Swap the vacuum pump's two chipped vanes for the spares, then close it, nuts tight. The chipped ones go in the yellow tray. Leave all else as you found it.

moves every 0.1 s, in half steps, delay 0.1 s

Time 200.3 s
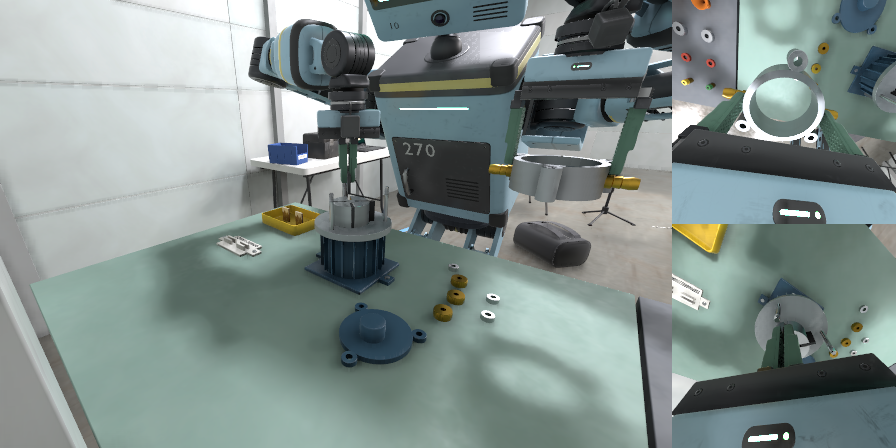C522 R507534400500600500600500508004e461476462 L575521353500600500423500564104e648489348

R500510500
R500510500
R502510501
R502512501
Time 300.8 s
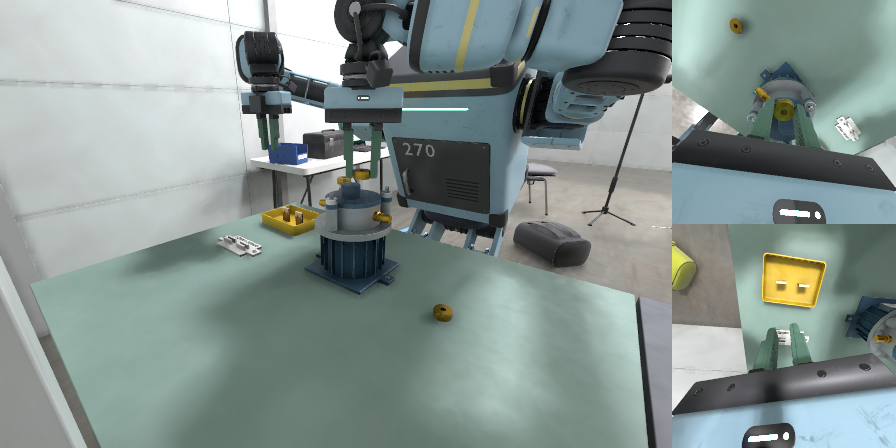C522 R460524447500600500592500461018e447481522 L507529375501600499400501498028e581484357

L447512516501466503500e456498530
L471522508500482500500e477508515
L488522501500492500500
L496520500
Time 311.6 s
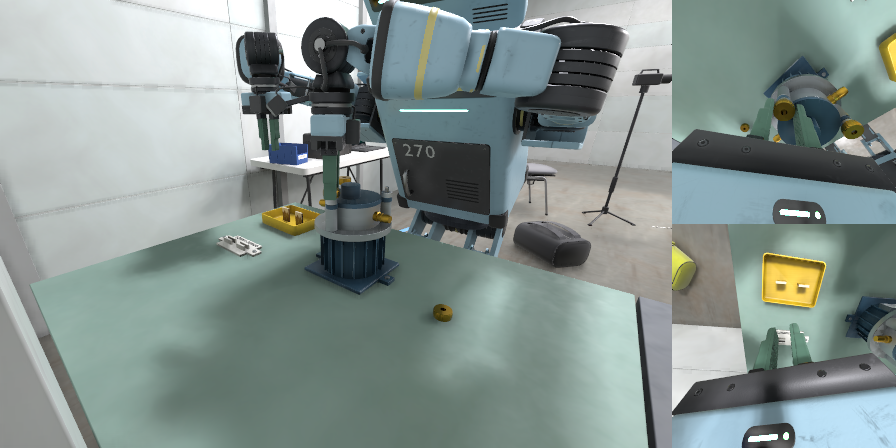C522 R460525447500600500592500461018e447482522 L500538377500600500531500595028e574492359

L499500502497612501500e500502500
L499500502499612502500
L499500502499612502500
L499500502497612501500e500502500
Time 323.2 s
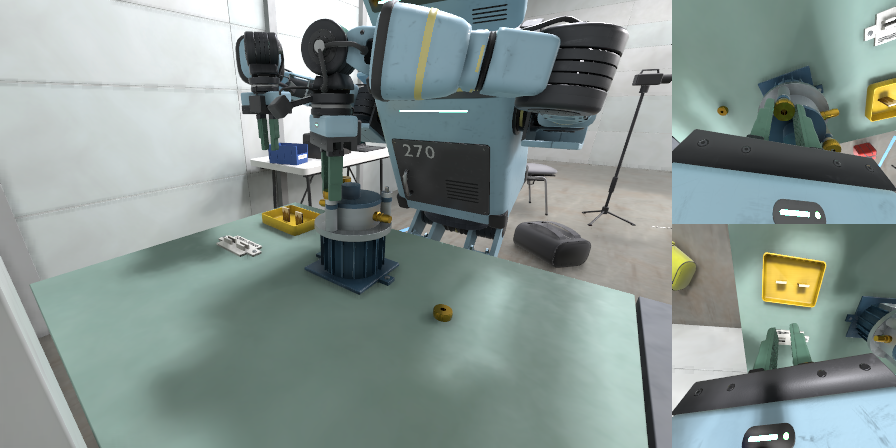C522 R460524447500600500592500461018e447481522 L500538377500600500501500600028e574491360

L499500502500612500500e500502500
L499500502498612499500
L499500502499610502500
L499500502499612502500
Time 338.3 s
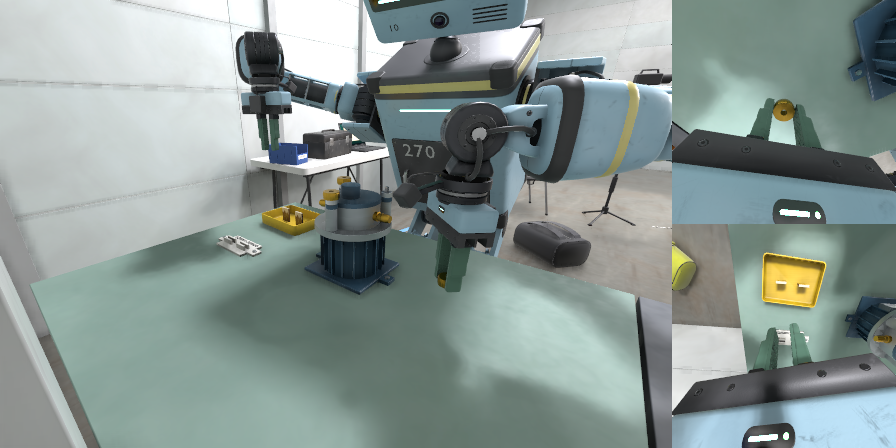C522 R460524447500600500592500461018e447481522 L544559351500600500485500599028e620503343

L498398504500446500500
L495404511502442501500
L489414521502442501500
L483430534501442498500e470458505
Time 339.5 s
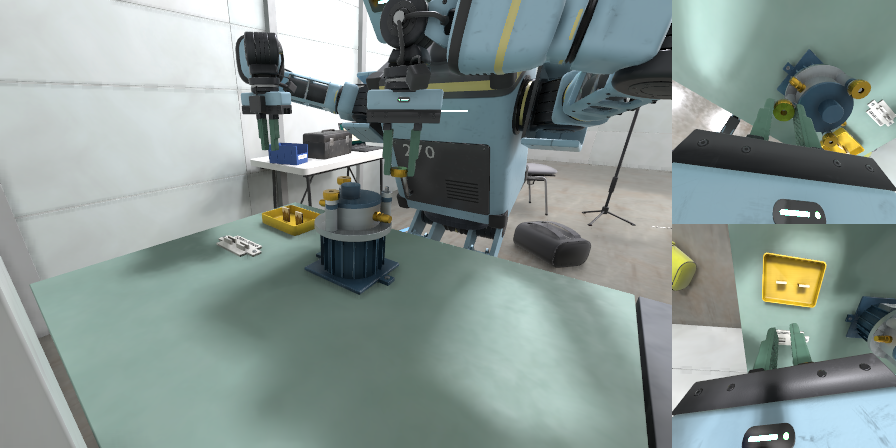C522 R460525447500600500592500461018e447482522 L526530385500600499401500514028e595484350

L487518527500482500500
L495522511
L496518503502498501500
L500512500
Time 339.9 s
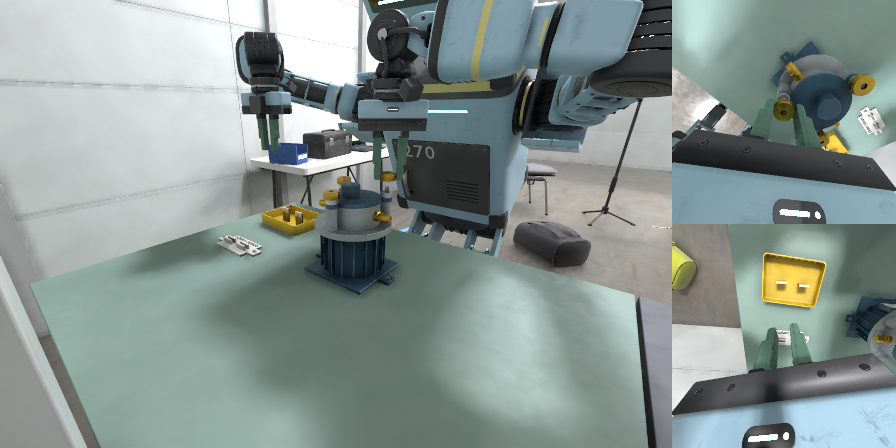C522 R460524447500600500592500461018e447482522 L525534388500600500400500508028e591486351

hold
hold
L500500500
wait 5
L498502499
L498504499
L498506499500490500500
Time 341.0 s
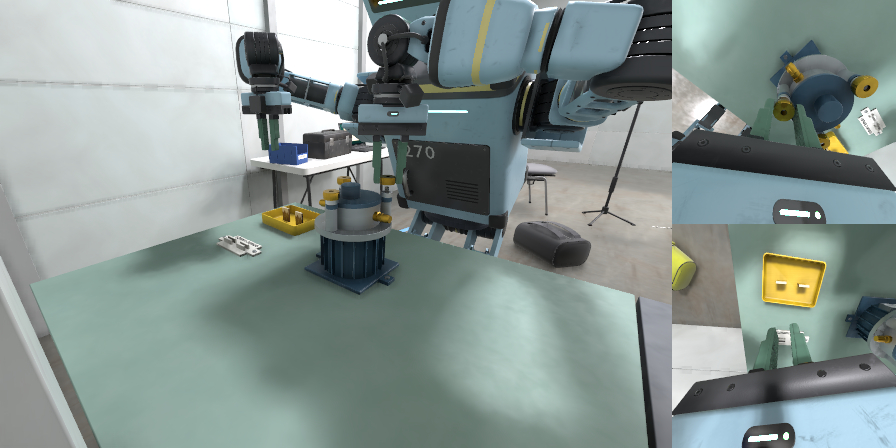C522 R460525447500600500592500461018e447482522 L525534387500600500400500508028e591487350

L500506500500476500500
L500506500500466500500
L500506500500462500500
L500506500500460500500
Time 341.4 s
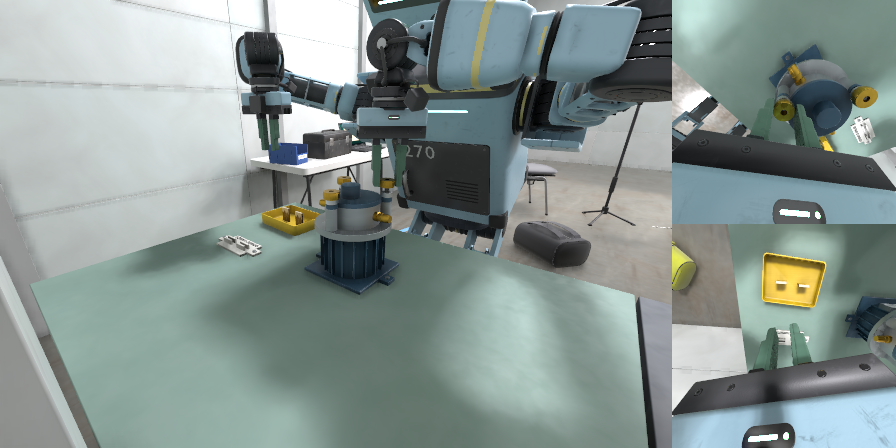C522 R460525447500600500592500461018e447482522 L524536387500600500401500489028e591487350

L500506500500460500500
L500506500500462500500
L498506499500462500500e502492501
L500500500500500500500
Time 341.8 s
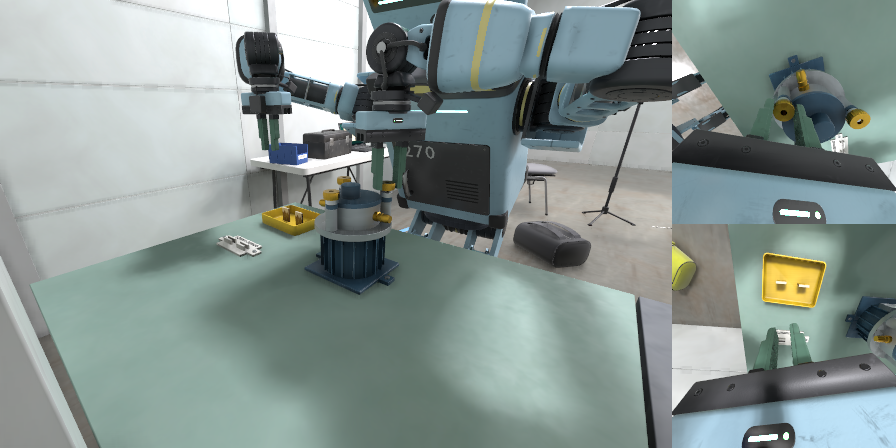C522 R460524447500600500592500461018e447482522 L525537387500600499408500461028e591486351

hold
hold
hold
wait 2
L498498499500504500500
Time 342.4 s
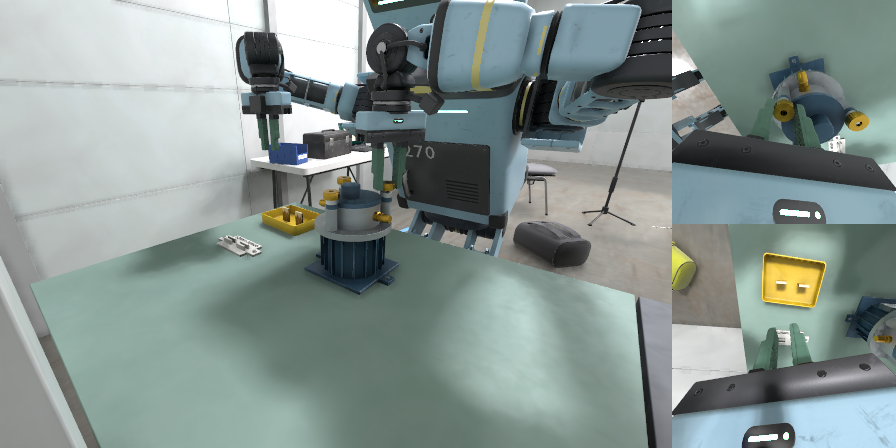C522 R460524447500600500592500461018e447482522 L525537387501600500406500465028e592486351

L498500499500514500500
L498500499499530502500
L498500499499562502500
L497500501500588500500
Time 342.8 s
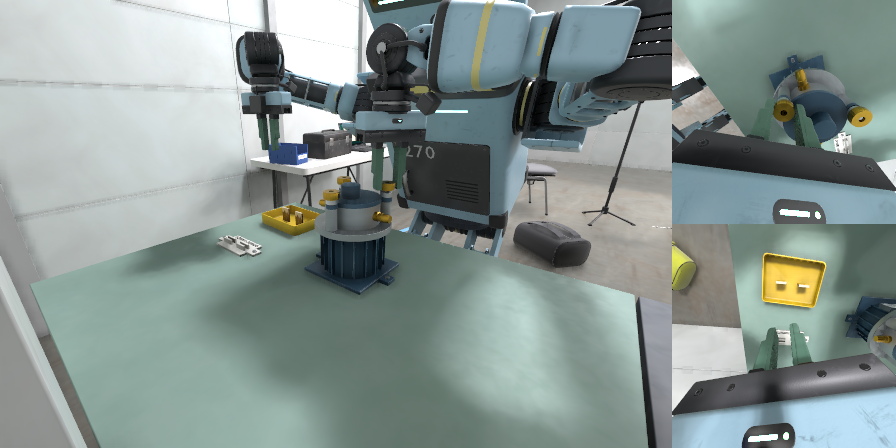C522 R460524447500600500592500461018e447482522 L525537387500600499402500481028e591487350

L497500501500600500500
L497500501499604502500
L498500499499604502500e501510498
L498500499500604500500
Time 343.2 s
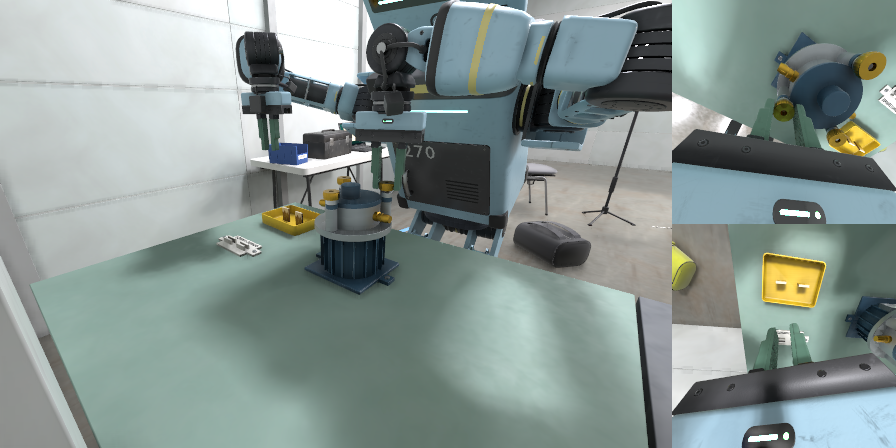C522 R460524447500600500592500461018e447482522 L525537388500600500415500553028e591490350

L497500501500604500500
L499500502499602502500e501508498
L500500500497602501500
L500500500498604499500
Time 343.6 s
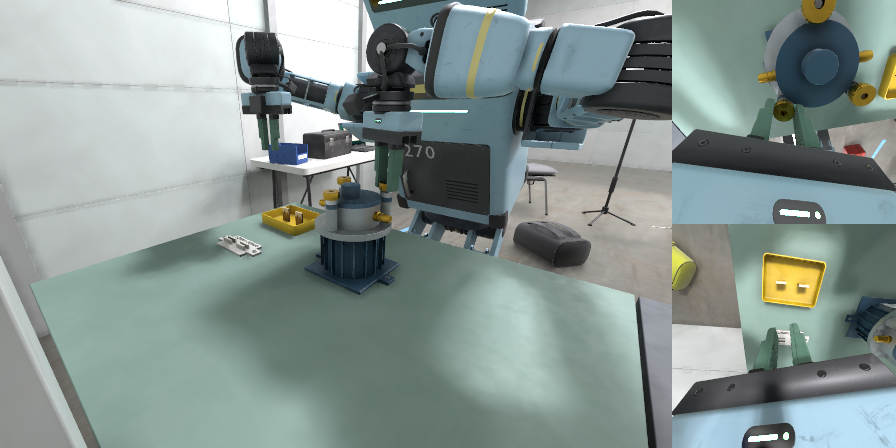C522 R460525447500600500592500461018e447482522 L524537388499600500475500597028e591492350

L500500500498604499500e497506501
L500500500499604502500
L500500500499604502500
L500500500498604499500
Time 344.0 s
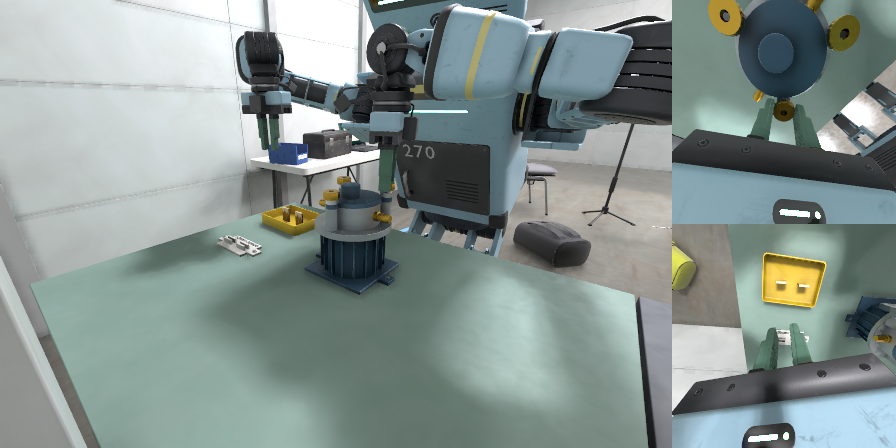C522 R460525447500600500592500461018e447482522 L524537388499600501558500581028e590495350

L500500500497604501500e497504501
L500500500497604501500
L500500500497604501500
L500500500497602501500e497504501
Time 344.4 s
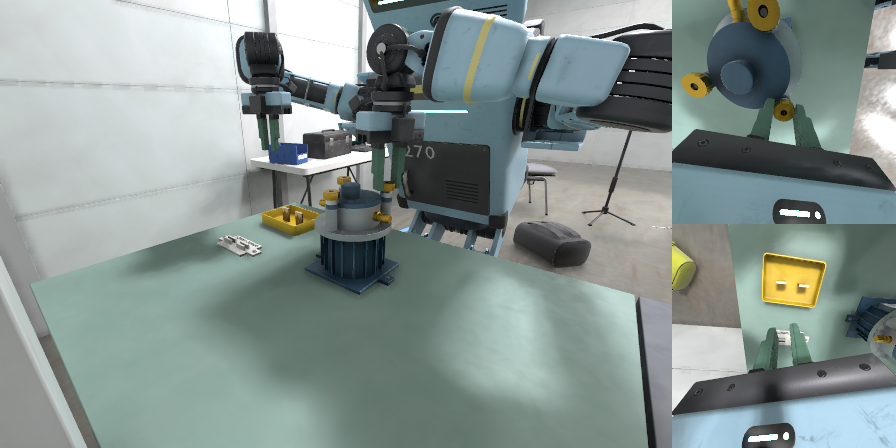C522 R460525447500600500592500461018e447482522 L525537388500600501596500527028e590496350

L498500499497602501500
L498500499499604502500
L499500497500604500500e500502500
L498500499498604499500e502478501
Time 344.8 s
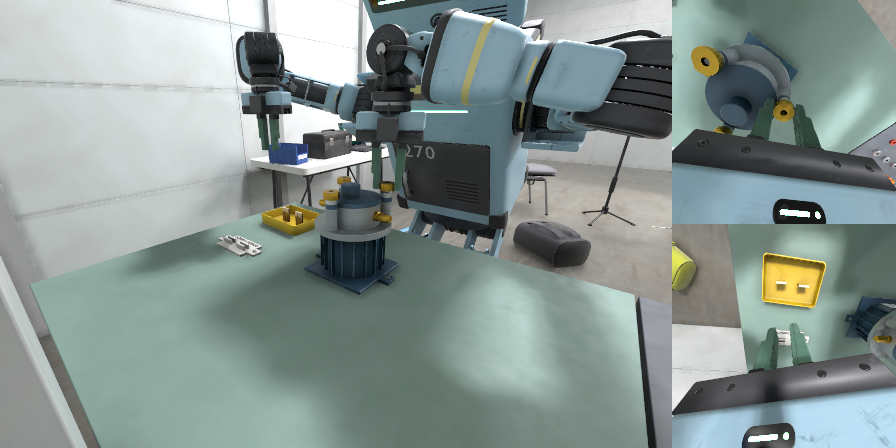C522 R460524447500600500592500461018e447482522 L525537388501600500583500444028e589497350

L498500499499604502500e504478500
L498500499499604502500
L499500497497602501500
L498500499497598501500e497504501
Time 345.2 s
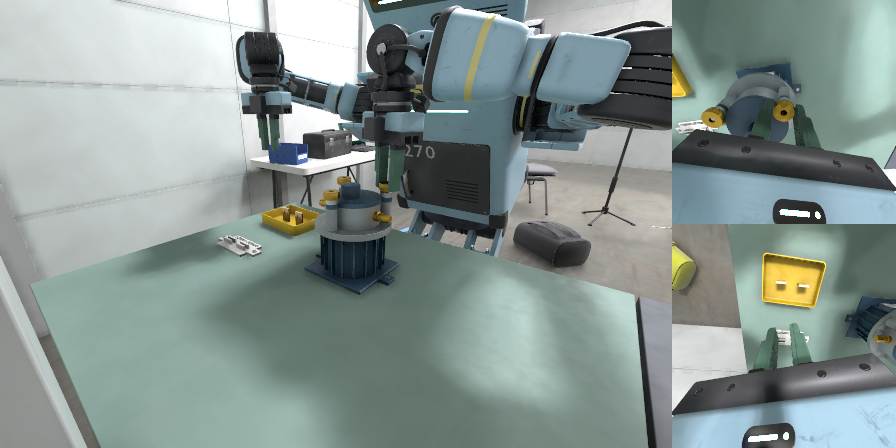C522 R460525447500600500592500461018e447482522 L525537388501600500520500402028e590496350

L498500499499574502500
L498500499499546502500
L498500499499522502500
hold
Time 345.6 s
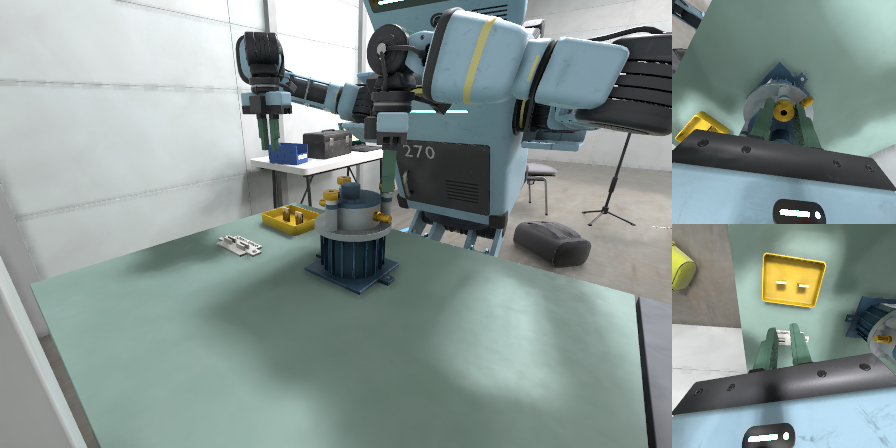C522 R460524447500600500592500461018e447482522 L525537388500600500482500402028e590496350

hold
L498500499500486500510
L498500499500468500500
L498502499500436500500e503492499
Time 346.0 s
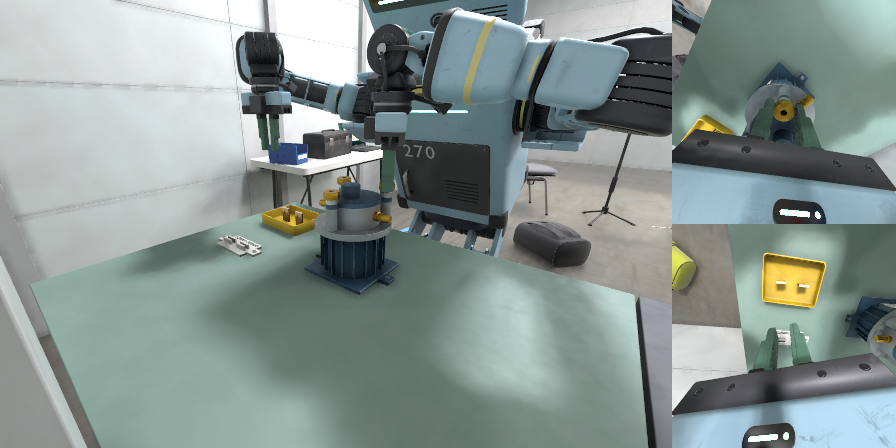C522 R460524447500600500592500461018e447482522 L525537388501600500492500400038e590496350

L500502500500410500500
L502500501500398500500
L502500501500394500500e502488501
L500500500500394500500
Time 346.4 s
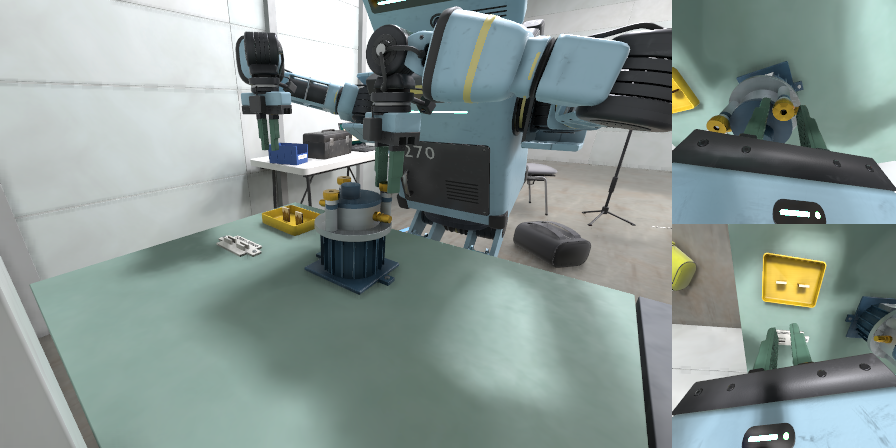C522 R460524447500600500592500461018e447482522 L525537388500600500551500414038e590494350

L498500499502394501500
L500502500502394501500
L500500500500394500500e505488498
L500498500501394498500
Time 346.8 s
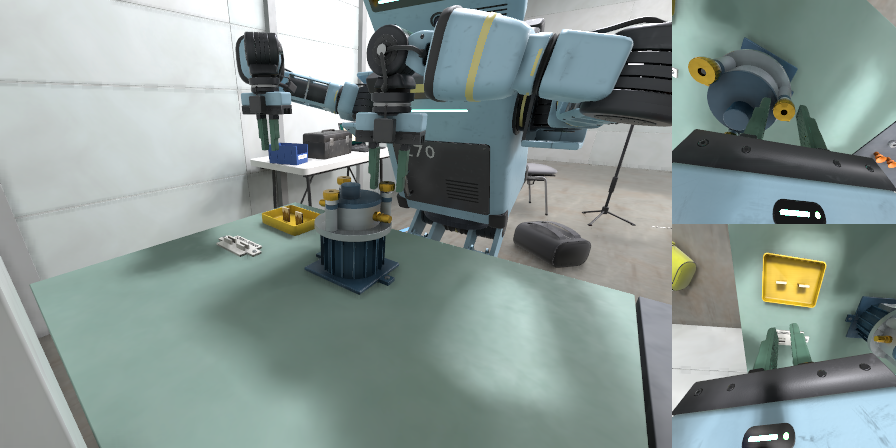C522 R460525447500600500592500461018e447482522 L525538388500600500599500486038e591493350

L500498500503394499500
L500500500502396501500e504488500
L500502500500396500500
L500500500500394500500
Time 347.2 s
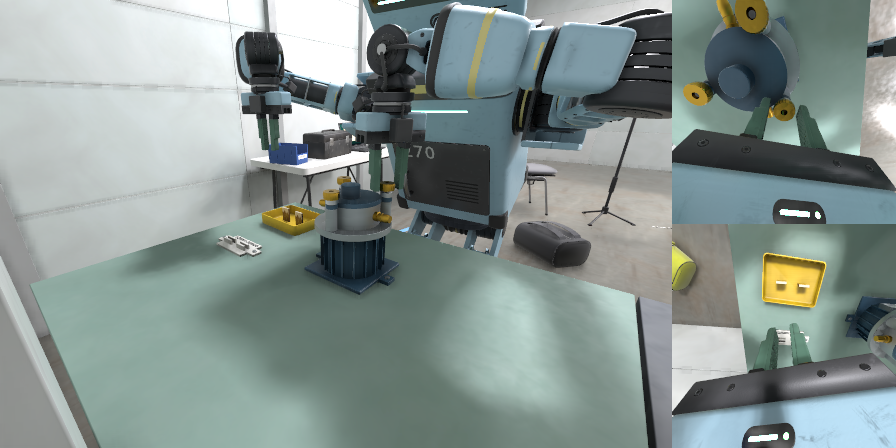C522 R460524447500600500592500461018e447481522 L525537388500600500580500560038e591490350

L500500500502394501500
L500500500502394501500e502488501
L500500500503394499500
L500498500501394498500
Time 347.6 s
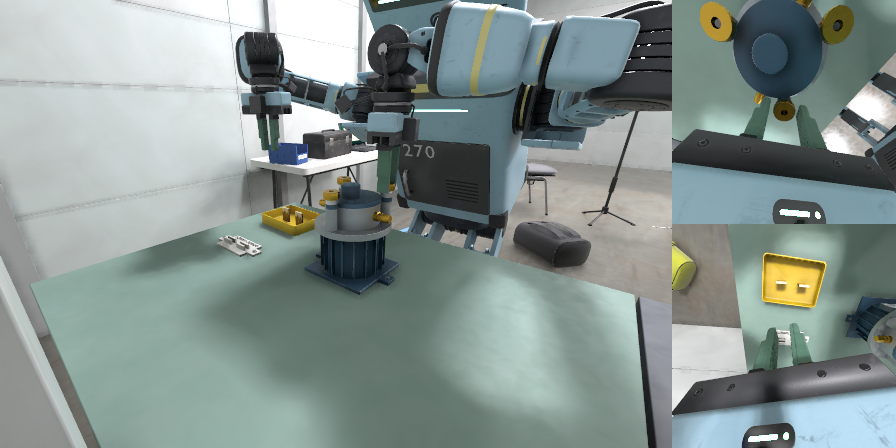C522 R460525447500600500592500461018e447482522 L525538388499600500523500597038e592488350

L500500500500396500500e501486503
L500502500500396500500
L500500500502394501500e504484502
L500500500502394501500
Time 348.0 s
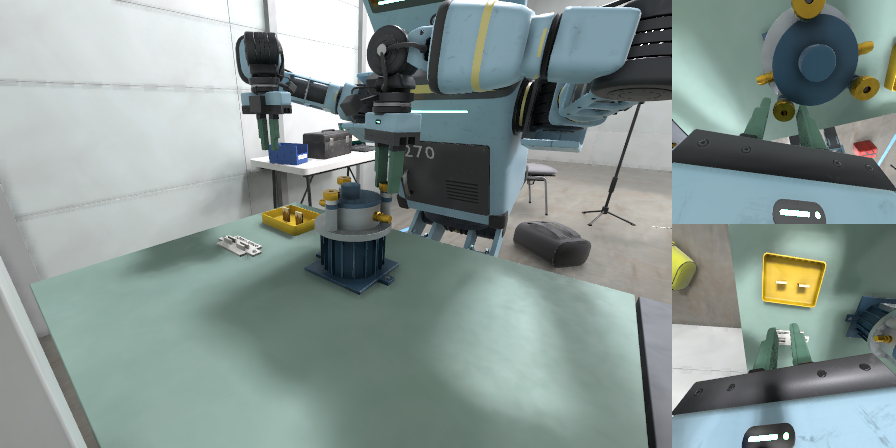C522 R460524447500600500592500461018e447482522 L525537388500600500448500585038e592485351

L500498500502394501500
L500500500500394500500e500482504
L500500500500394500500
L500500500502396501500
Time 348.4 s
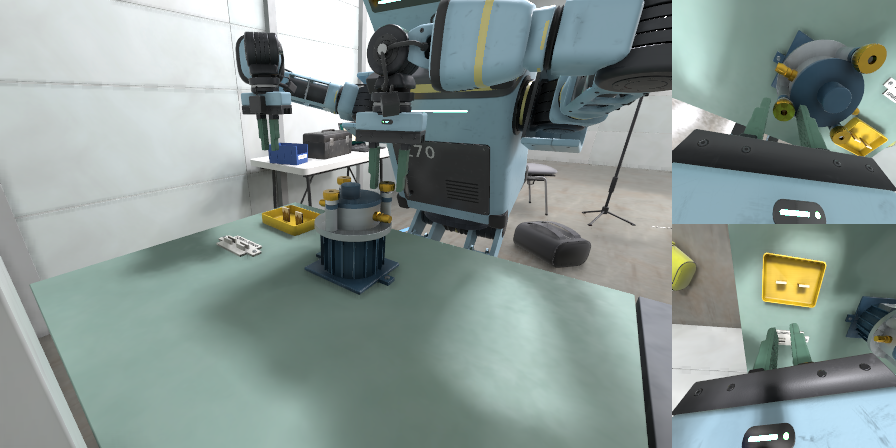C522 R460525447500600500592500461018e447482522 L525537388500600499401500513038e592482351

L502500501502400501500
L500500500500424500500
L500500500500456500484e501488503
L500500500500492500500
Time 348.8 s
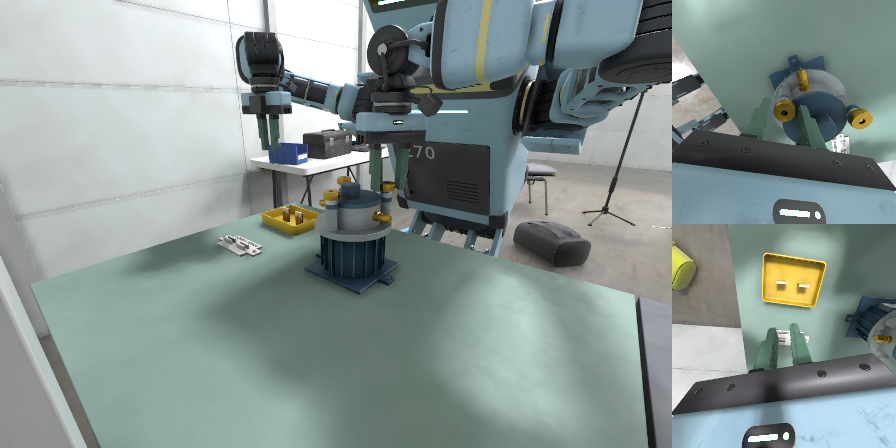C522 R460524447500600500592500461018e447482522 L525537388500600499409500459032e592480352

L500500500500524500500
L500500500500564500500
L500500500500596500500
L500500500500610500500e499512497
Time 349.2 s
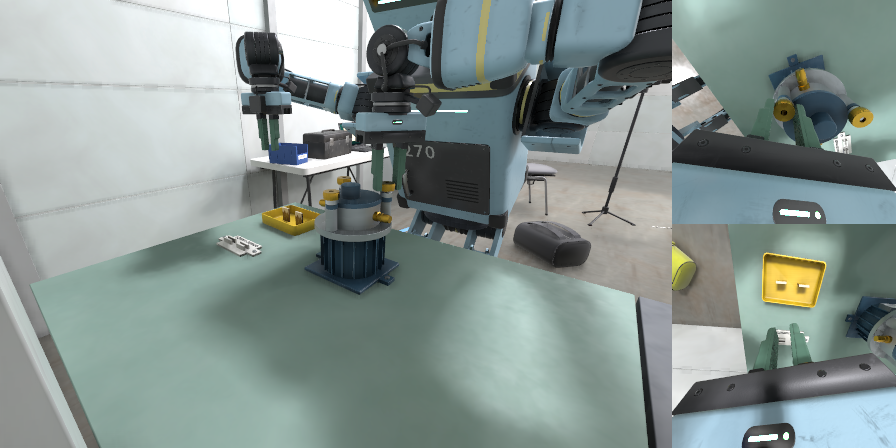C522 R460525447500600500592500461018e447482522 L525537388500600499401500489028e592482351

L500500500500612500500
L500500500498612499500
L500500500498612499500e499514497
L500500500500612500500
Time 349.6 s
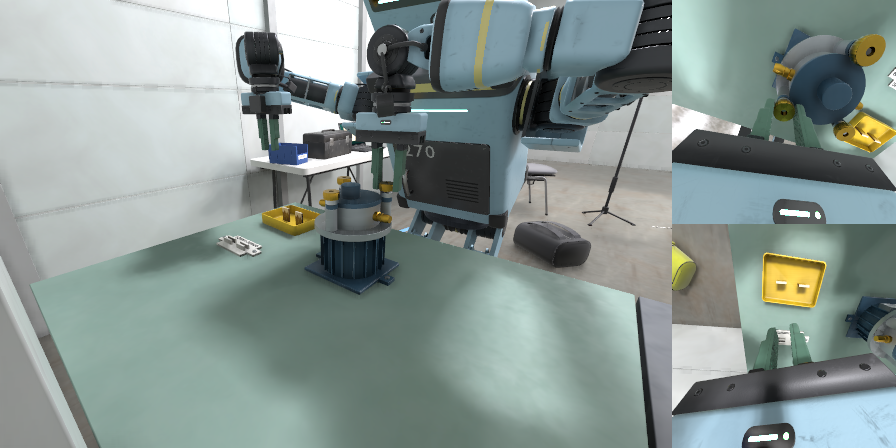C522 R460525447500600500592500461018e447482522 L525537388500600500425500566028e592485351

L500500500498612499500
L500500500497612501500e499508497
L500500500499612502500
L500500500497612501500
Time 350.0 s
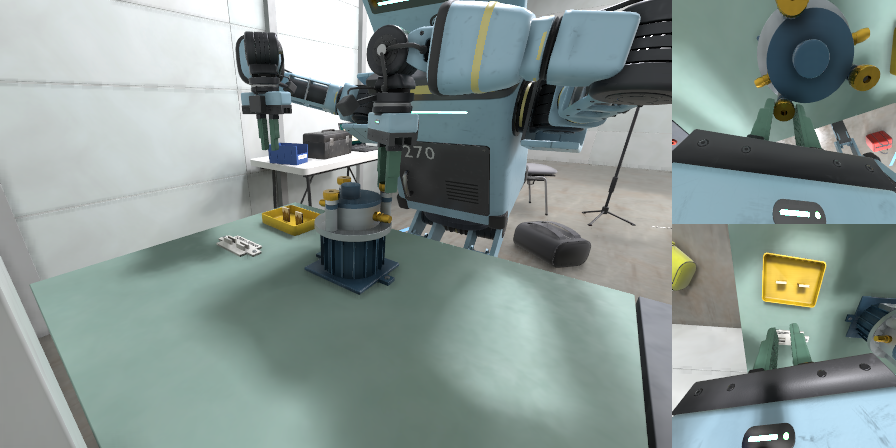C522 R460524447500600499592500461018e447482522 L525538388500600500509500600028e592488350

L500500500498610499500e498508499
L500500500498610499500
L500500500497612501500
L501500498497612501500e498512499
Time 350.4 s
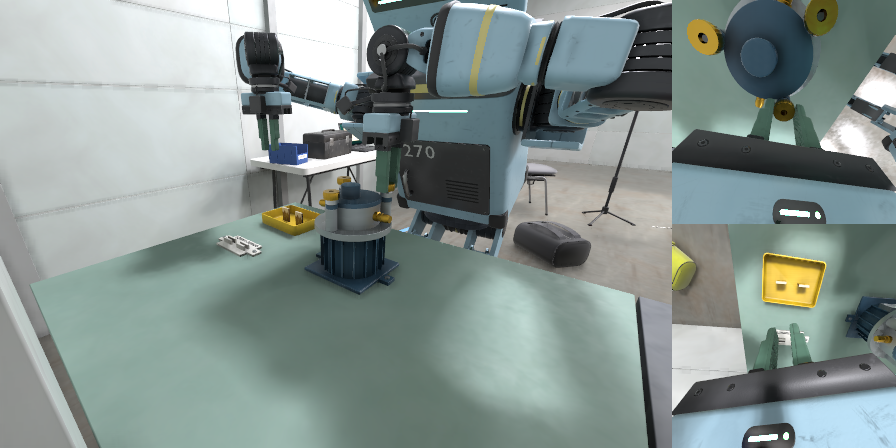C522 R460525447500600500592500461018e447482522 L525538388500600501579499561028e591491350

L501500498497612501500
L501500498497612501500e501508498
L500500500499612502500
L500500500499612502500e497506501
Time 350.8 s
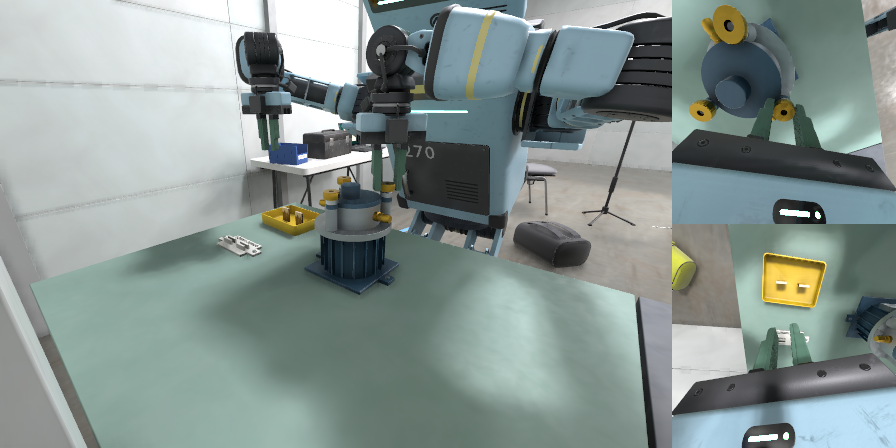C522 R460525447500600500592500461018e447482522 L525538388501600501600499493028e590493350

L501500498499612502500
L501500498499612502500
L501500498499612502500e497506501
L501500498499612502500
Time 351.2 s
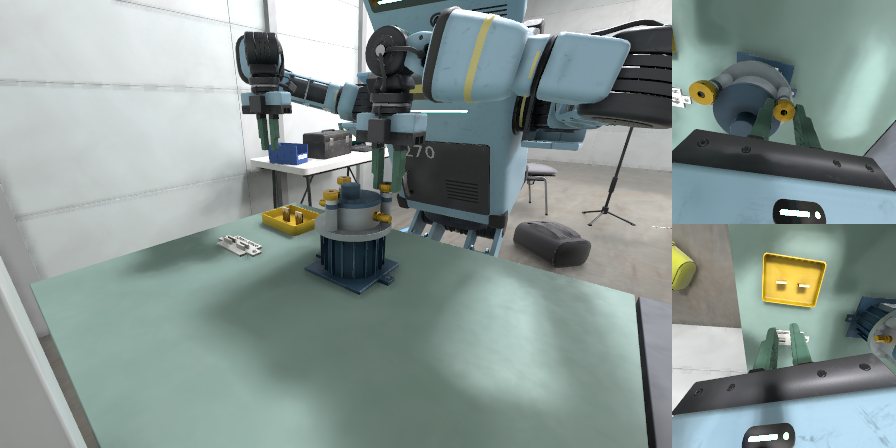C522 R460525447500600500592500461018e447482522 L525538388501600501553500415028e590495350

L500500500499606502500
L501500498499578502500e500502500
L501500498499548502500
L501500498499522502500
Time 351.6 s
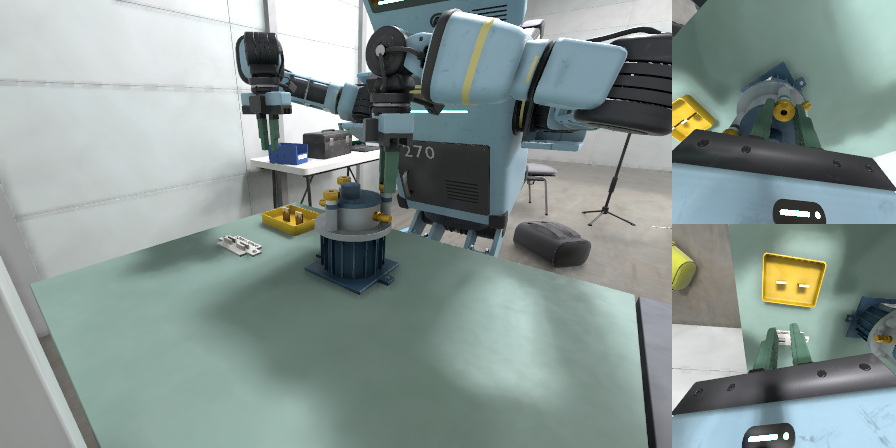C522 R460525447500600500592500461018e447482522 L525538388501600500500500400028e590496350

hold
hold
L501500498500486500510
L501500498500468500500
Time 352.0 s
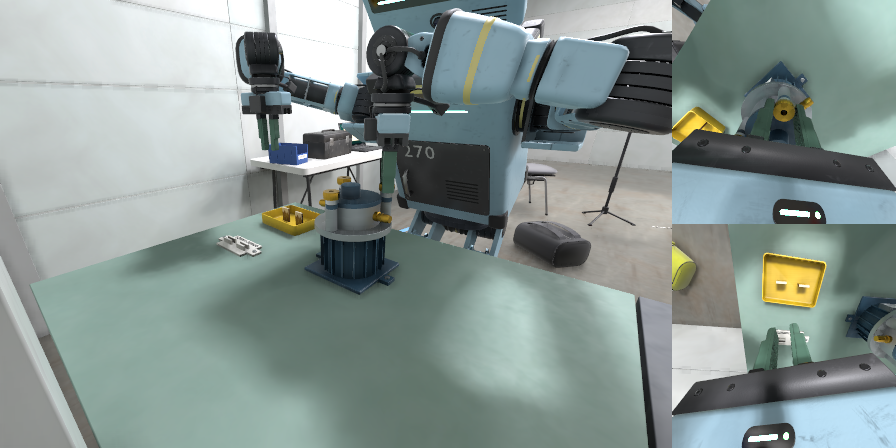C522 R460524447500600500592500461018e447482522 L525538388500600500497500400033e590496350

L500500500500434500500
L499500502500404500500e499488502
L499500502500390500500
L500500500502388501500
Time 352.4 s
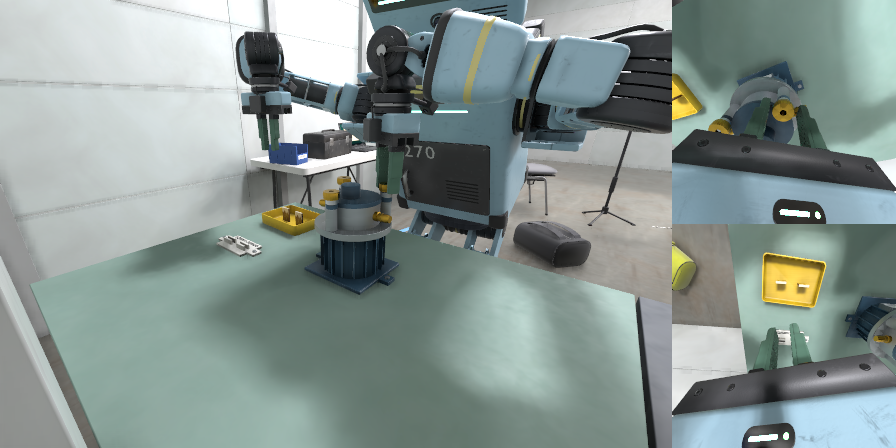C522 R460524447500600500592500461018e447482522 L525538388500600500548500412038e590494350

L500500500502388501500
L500500500500388500500e499488502
L500500500501390498500
L500500500502390501500
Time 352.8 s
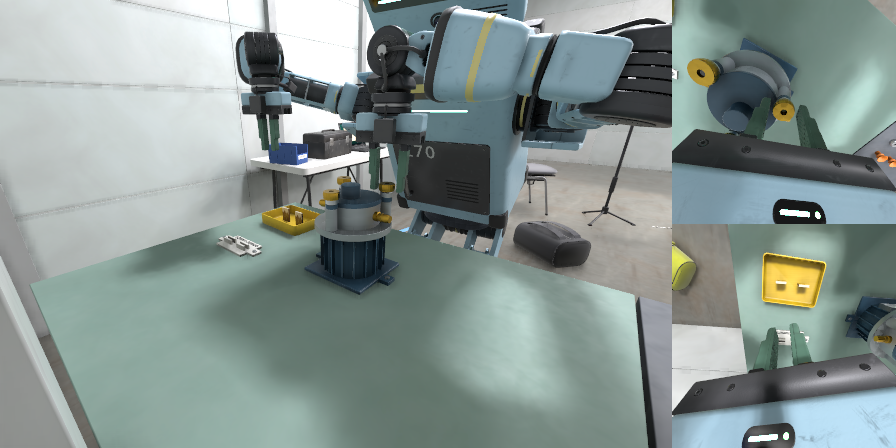C522 R460525447500600500592500461018e447482522 L525538388500600500597500476038e591493350

L500500500502388501500e502488501
L500500500502388501500
L500500500501388498500
L500500500501388498500e502486501
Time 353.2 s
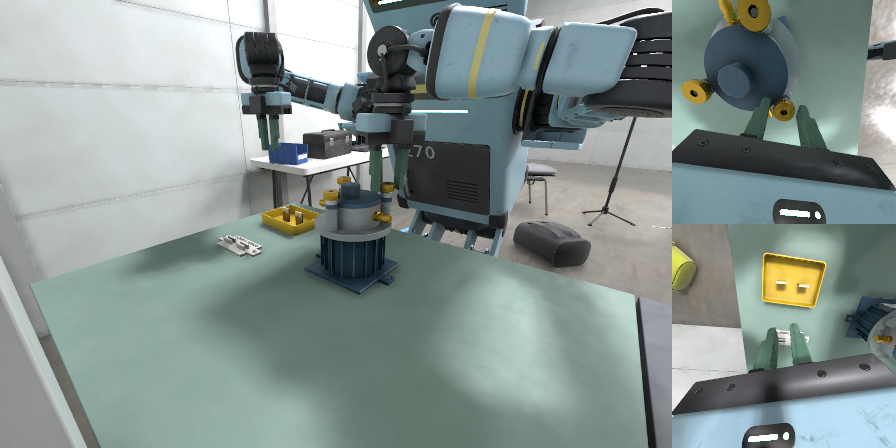C522 R460525447500600500592500461018e447482522 L525538388500600500583500555038e591491350

L500500500502388501500
L500500500502388501500
L500500500500390500500
L500500500500390500500e499486502
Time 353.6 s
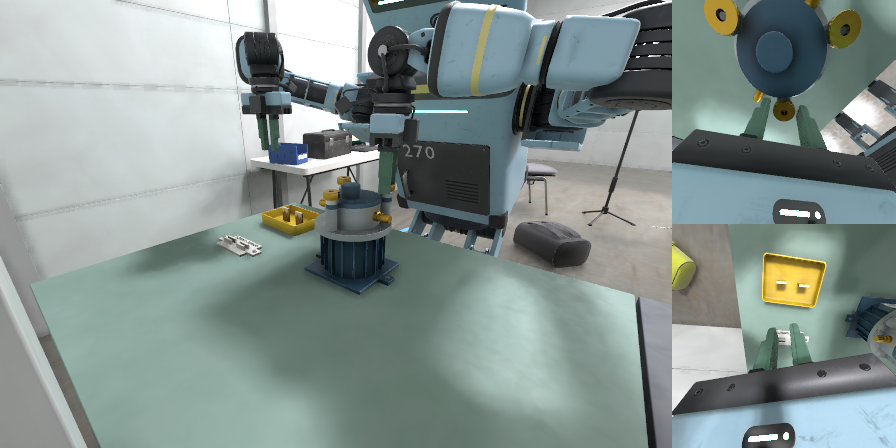C522 R460524447500600500592500461018e447482522 L525538388500600500515500599038e591489350

L500500500502388501500
L500500500502388501500e506482501
L500500500503388499500
L500498500503388499500
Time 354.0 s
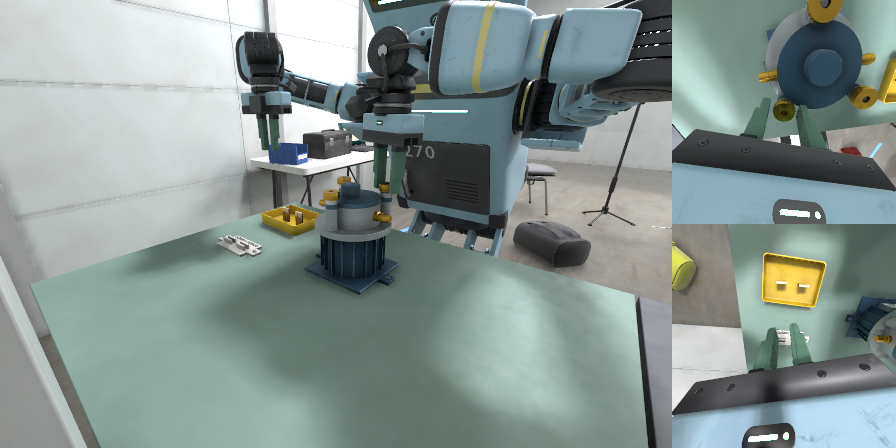C522 R460524447500600500592500461018e447482522 L525538388499600500437500578038e592485351

L500500500500388500500
L500500500500388500500e503480504
L500500500500390500500
L500500500502394501500
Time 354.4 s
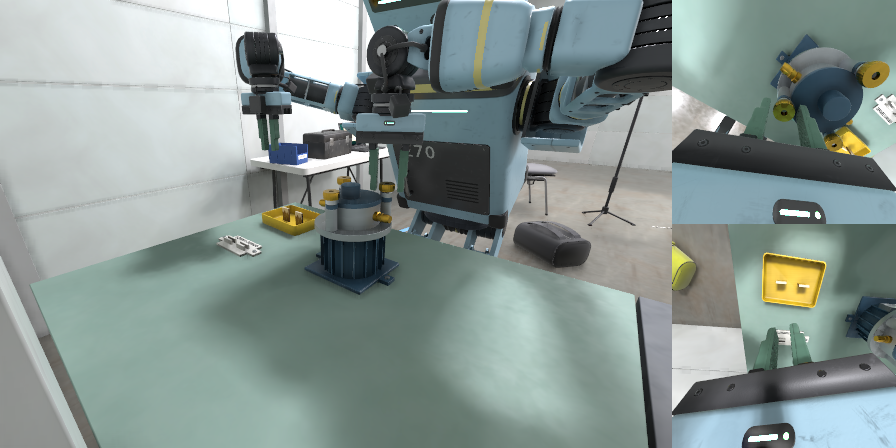C522 R460525447500600500592500461018e447482522 L525538388500600499400500495038e592482351

L500500500502420501500
L500500500500454500484
L500500500500492500500
L500500500500526500500e500500500
